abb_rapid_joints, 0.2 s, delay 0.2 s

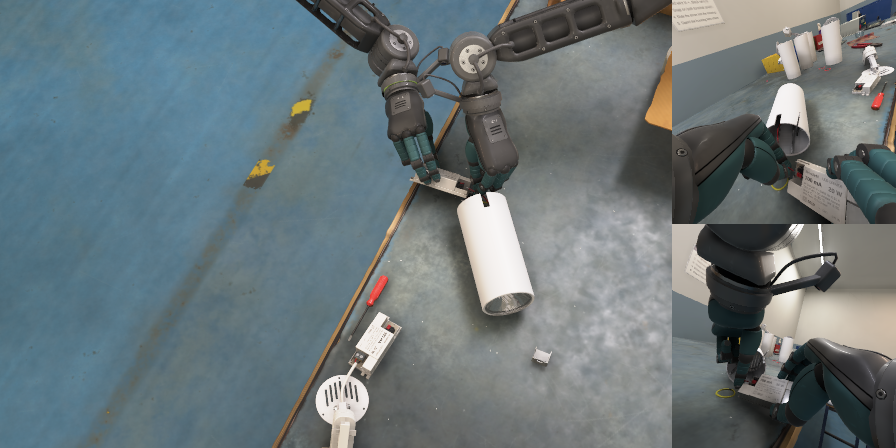R joints 31 5 -91 70 -66 -44 133, 459 199 34, 47 57 -67, 75 15 65, 34, tips 15 22 124, 23 71 125, 7 71 125, -10 43 56. L joints 18 49 -61 110 -5 -83 121, 461 280 27, 25 -5 -97, -58 -81 -11, 0, tips 11 -44 124, 17 -51 125, 6 -45 63, -10 -43 56. Torso joints 409. Base. Camera 1242 498 1352, -42 -27 -87, -42 90 -8
T_ROB_R: MoveAbsJ [31.3,5.1,-90.8,70.5,-66.3,-44.1,133.3], vmax, fine, tool0;
T_ROB_R: g_MoveTo 34.2;
T_ROB_R: Set_thumb [15.0,21.8,124.3];
T_ROB_R: Set_index [23.1,71.2,125.3];
T_ROB_R: Set_middle [6.8,70.8,125.0];
T_ROB_R: Set_ring [-10.0,43.4,55.6];
T_ROB_L: MoveAbsJ [18.4,49.1,-60.6,109.5,-5.2,-82.7,121.4], vmax, fine, tool0;
T_ROB_L: g_MoveTo 0.0;
T_ROB_L: Set_thumb [10.6,-43.9,123.6];
T_ROB_L: Set_index [16.7,-51.1,125.3];
T_ROB_L: Set_middle [6.4,-44.7,62.9];
T_ROB_L: Set_ring [-9.9,-42.7,55.9];
Set_torso [408.8];
Set_base [0.0,0.0,0.0];

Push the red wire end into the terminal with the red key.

T_ROB_R: MoveAbsJ [31.3,5.1,-90.8,70.5,-66.2,-44.0,133.1], vmax, fine, tool0;
T_ROB_R: g_MoveTo 19.0;
T_ROB_R: Set_thumb [16.7,50.7,115.3];
T_ROB_R: Set_index [21.9,56.2,121.4];
T_ROB_R: Set_middle [5.7,58.0,120.1];
T_ROB_R: Set_ring [-9.9,42.8,55.8];
T_ROB_L: MoveAbsJ [18.6,48.5,-60.6,109.2,-5.3,-82.9,121.2], vmax, fine, tool0;
T_ROB_L: Set_thumb [15.9,-52.7,120.6];
T_ROB_L: Set_index [18.4,-41.0,121.2];
T_ROB_L: Set_middle [6.4,-44.6,63.1];
T_ROB_L: Set_ring [-9.9,-42.0,56.5];
Set_base [0.0,-0.1,0.0];
